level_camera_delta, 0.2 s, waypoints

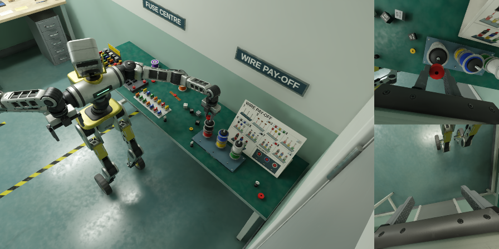R -487 879 680, 0 100 0, 71 0 70, 110. L 183 1102 989, 0 100 0, 71 0 -71, 32. Base. Camera 1315, 3 77 64, 100 -4 0

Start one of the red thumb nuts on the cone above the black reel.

R499500500 L505505505500498500468 B500500500
